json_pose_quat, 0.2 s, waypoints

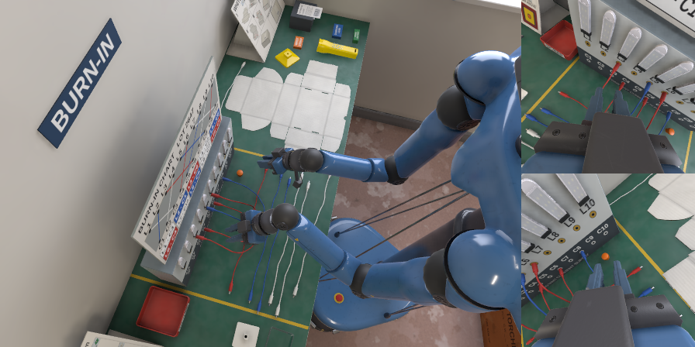R 561 -140 927, 71 -13 -69, -38 -90 -22, 22. L 585 166 980, 67 23 -70, 39 -92 7, 22. Base. Camera 437 434 2066, 10 -42 -90, -96 -27 2
{"right": {"position": [0.561, -0.140, 0.927], "rotation": [0.024, -0.891, 0.225, -0.394], "gripper": 0.022}, "left": {"position": [0.585, 0.166, 0.980], "rotation": [0.047, -0.902, -0.197, -0.382], "gripper": 0.022}, "base": [0.000, 0.000, 0.000]}

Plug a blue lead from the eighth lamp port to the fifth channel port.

{"right": {"position": [0.547, -0.151, 0.927], "rotation": [-0.025, -0.873, 0.292, -0.390]}, "left": {"position": [0.567, 0.196, 0.979], "rotation": [0.082, -0.884, -0.269, -0.372]}}
